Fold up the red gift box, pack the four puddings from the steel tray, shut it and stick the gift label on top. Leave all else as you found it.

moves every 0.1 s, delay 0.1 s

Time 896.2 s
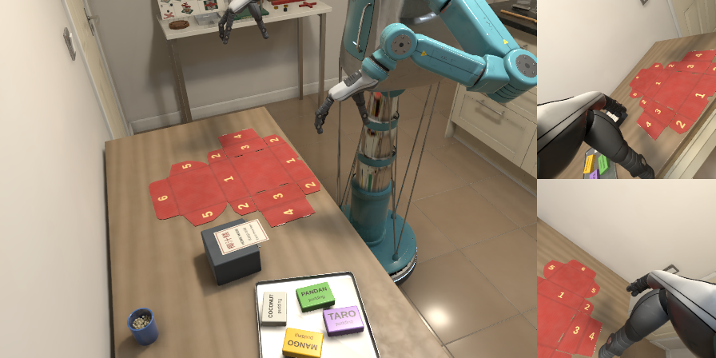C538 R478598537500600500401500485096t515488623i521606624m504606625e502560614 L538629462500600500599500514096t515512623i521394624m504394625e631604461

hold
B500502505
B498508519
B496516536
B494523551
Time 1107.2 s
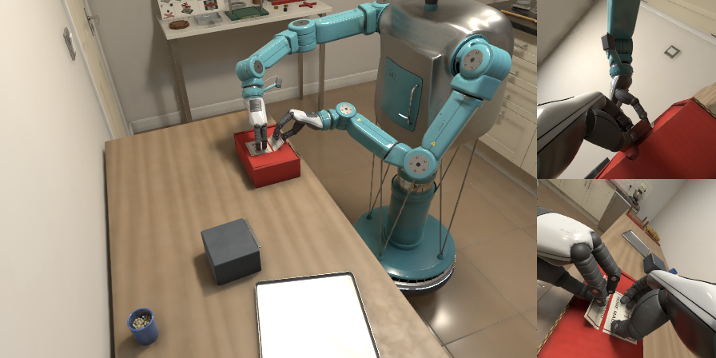C538 R485672512500600500507500400033t515523625i521570625m504570625e522619593 L498671517422557473554582519000t514461624i521448625m504447624e602680486

Rm500504502 Lt501505500i500493500m500495500
Rm500505502 Lt501506500m500496501
Lt501506500m500497501
Rt500498500 Lt501504500
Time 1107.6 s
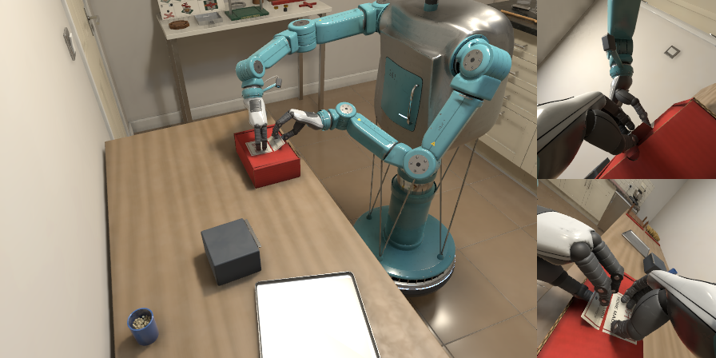C538 R485672512500600500507500400034t515522624i521573625m504570625e522619593 L498670517422557473554582519009t514466624i521442625m504442624e602680486

Ri499502501 Lt501503500
Rm500506502
Ri499501501
Rt500499501 L500501500
Lt501502501
Ri500502501 L501501500
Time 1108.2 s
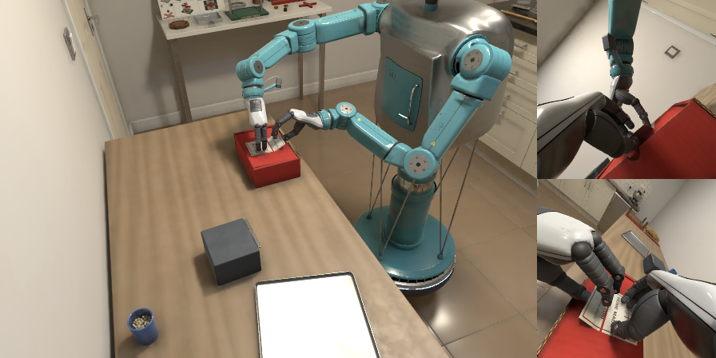C538 R485672512500600499507499400035t515522624i521572626m504571625e522620593 L498670517422557473554582519015t515469624i521439625m504440625e602680486

Rm500506502 L506501502
Rt501499500 L512501505
Ri500502500m500505502 L516500507t500502500
R499508502501500500500 L516497505500501499500
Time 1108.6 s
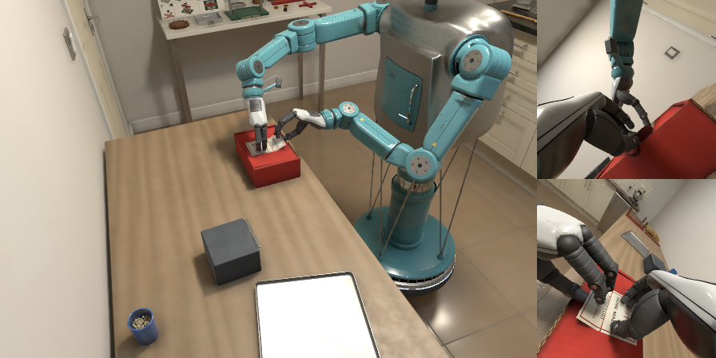C538 R485672512500600499507499400035t515522625i521572626m504572625e522620593 L500670518422557473554582519014t516469624i521439625m504440625e604681486

R498501501 L510488497501507497500t499500500
R496494500i501501500 L508478488502513494500t499497500
R487493495i501499500 L509472474502517492500e503483448
R481496492t499500500m500498500 L511473465502518490500t500498500e505472435
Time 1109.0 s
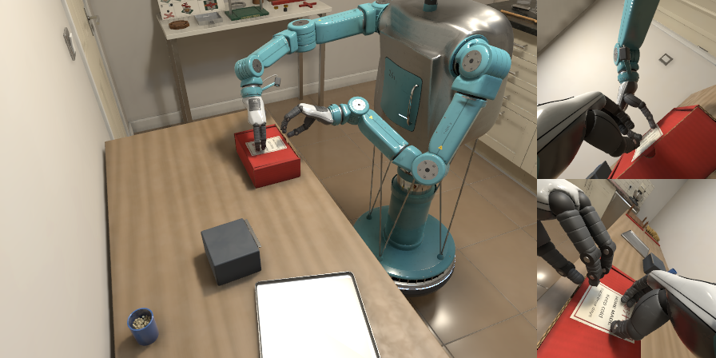C538 R484671512500600500507500400038t516521625i521573626m504576627e522619593 L506666517423561481559579514015t515470624i521439625m504440625e607681480

R485506494m500496499 L512476458501518489500e509462430
R494513498m500496498 L513478456501517488500t500502500i500497500m500497500e514454432
R498511500t500501500 L513481456501516487500t500508500i500491500m500491500e518447437
R498507502m500499500 L511484456501514486500t500513500i500486500m500486500e521443445
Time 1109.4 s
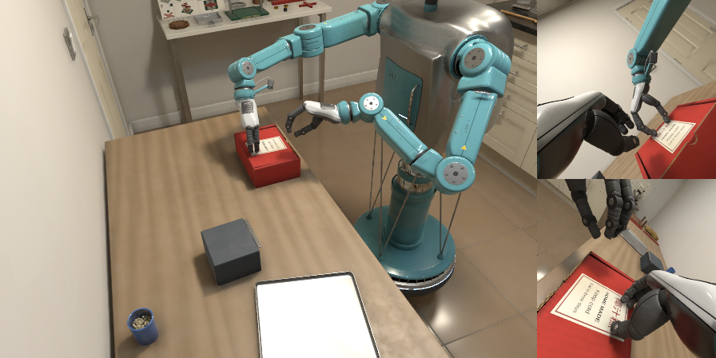C538 R479672510500600499507499400036t515521625i522572626m504573625e527619581 L511654499432573502573568496016t515469624i521438625m504438625e609666453

R499500502i499499499 L509487453500512485500t500512500m500488500
R502493503 L508489453499510485500i500493500
R511490506m500498500 L508491459499508487500
R520492509m500499500 L507492467500507489500
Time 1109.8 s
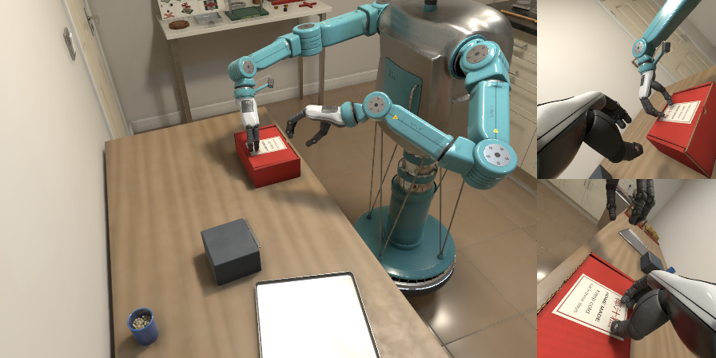C538 R480670510500600500507500400034t515522625i521571625m504572625e526619582 L514649480449586509584552482041t515481624i521425625m504425625e617643433

R526497512e484494541 L506494472500506491500
R531501513m500501500e488492540 L503496481500504494500
R536505515
R528511511
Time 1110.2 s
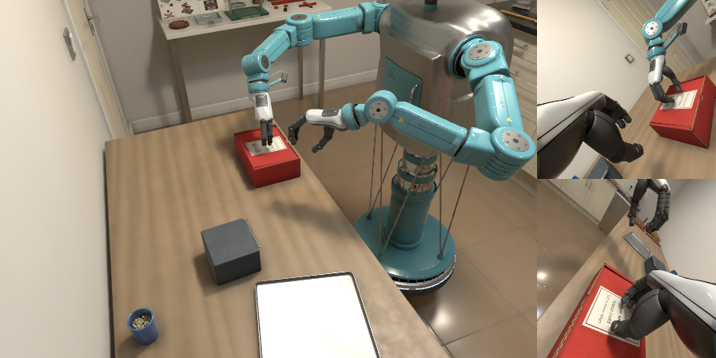C538 R492669515500600500507500400034t515522625i521571625m504571625e521616599 L516647470459590512587543475042t515482624i521425625m504425625e620633428

R513515505
R504513501 L500501500
hold
hold
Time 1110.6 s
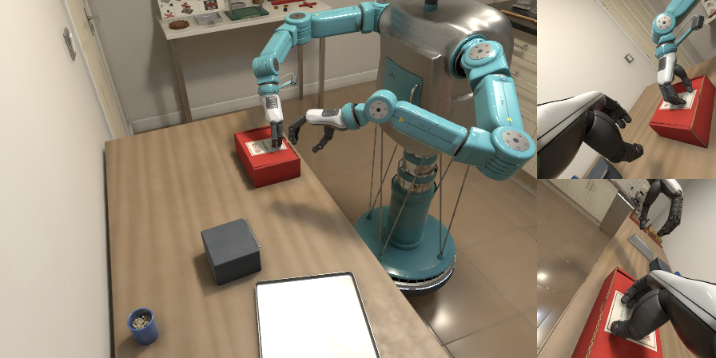C538 R497672516500600500506500400035t515521625i521571625m504571625e520617606 L516647470459590512587543475042t515482624i521425625m504425625e620633428

hold
R498487506500501500500t501496500i500504501m500505501
R494468515500503500500t501495500m500506501
R488461529500506500500m500504500e497477528
R484471541500509499500t500498500m500501500e499481539
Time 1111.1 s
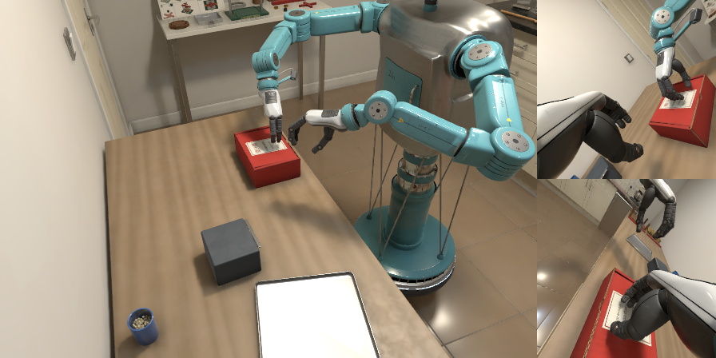C538 R496667519499600500504500400040t515519625i521574626m504575626e519614609 L516647470459591512587542475042t515482624i521425625m504425625e620633428

R481478548500511499500e501486544
R480481549500511500500m500499500e504489544
R481481549500511500500t500501500e506490541
R481481549500511500500e509492541
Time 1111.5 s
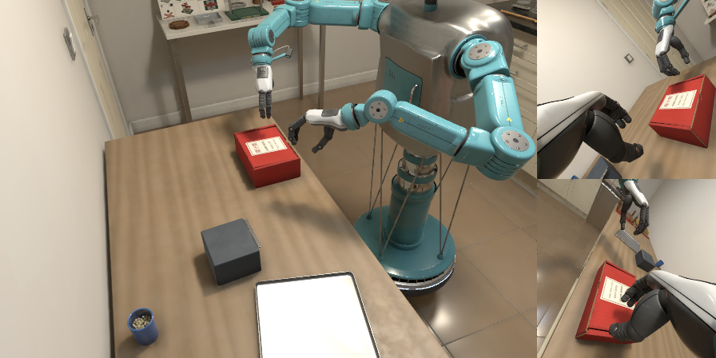C538 R491657536500600500492500400044t515517625i521575626m504576626e521607627 L516647470459591512587543475042t515482624i521425625m504425625e620633428

R480481549501511499500e510492536
R481482546501510500500
R489488529500506500500
R496496511
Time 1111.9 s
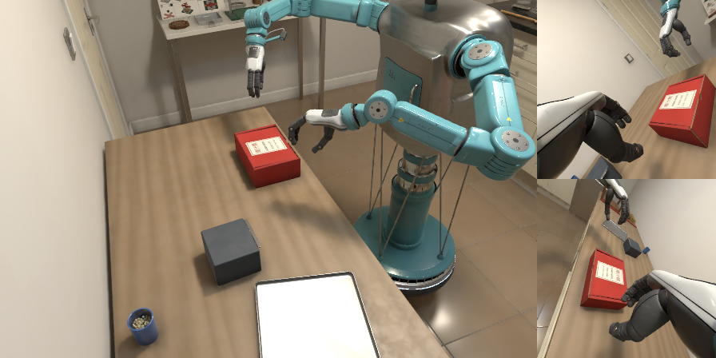C538 R483649556500600500476500403042t515518625i521575626m504576626e525604642 L516647470459591512587542475042t515482624i521425625m504425625e620633428

hold
hold
hold
hold
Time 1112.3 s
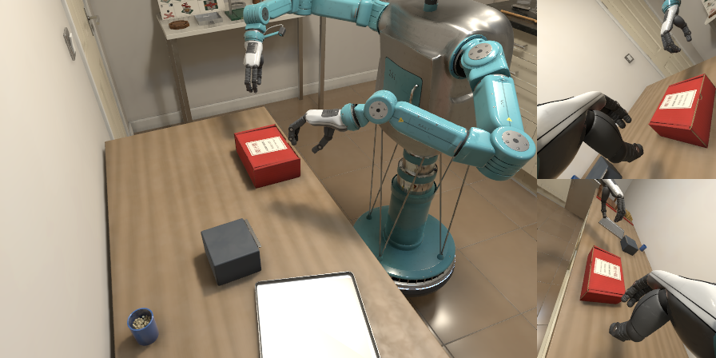C538 R482647561500600500473500404042t515518625i521575626m504576626e526604644 L516647470459591512587542475042t515482624i521425625m504425625e620633428

hold
hold
hold
hold
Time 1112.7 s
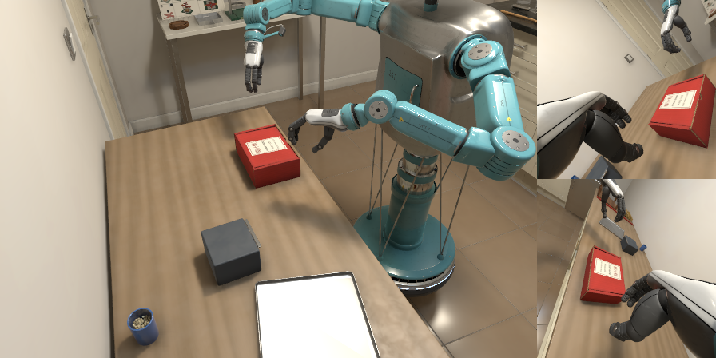C538 R482647561500600500473500404042t515518625i521575626m504576626e526604644 L516647470459591512587542475042t515482624i521425625m504425625e620633428

hold
hold
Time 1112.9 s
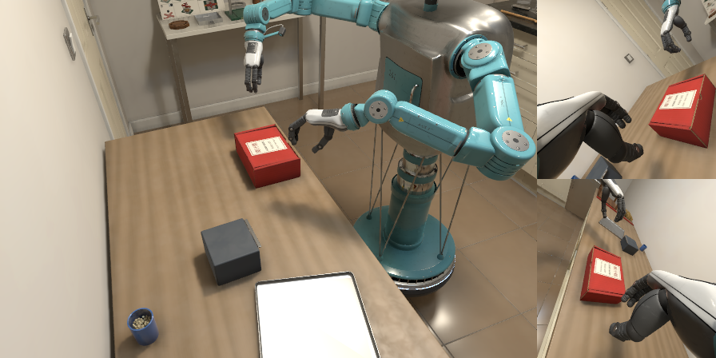C538 R482647561500600500473500404042t515518625i521575626m504576626e526604644 L516647470459591512587542475042t515482624i521425625m504425625e620633428

hold
hold
hold
hold
hold
hold
hold
hold
R500500500500501500500
done
